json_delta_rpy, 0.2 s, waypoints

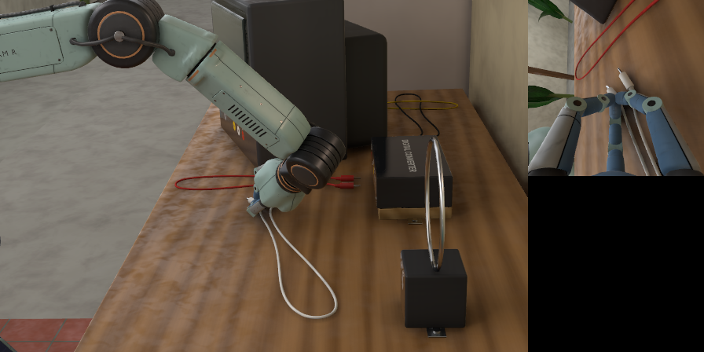R 501 192 17, -44 70 -57, 31 -47 -82, 0, tips 0 -8 144, 8 2 144, -8 3 144. Base. Camera 649 -1134 569, -10 93 -35, 99 8 -6

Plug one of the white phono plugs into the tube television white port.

{"arm": {"position": {"x": -0.1, "y": 0.1, "z": -0.2}, "thumb": {"thumb_x": 0.0, "thumb_y": 3.3, "thumb_z": -1.7}, "index": {"index_x": -8.0, "index_y": -2.0, "index_z": -4.0}, "middle": {"middle_x": 8.0, "middle_y": -2.9, "middle_z": -4.1}}, "base": {"forward": 0.1, "left": -0.1, "turn_left": 0.0}}
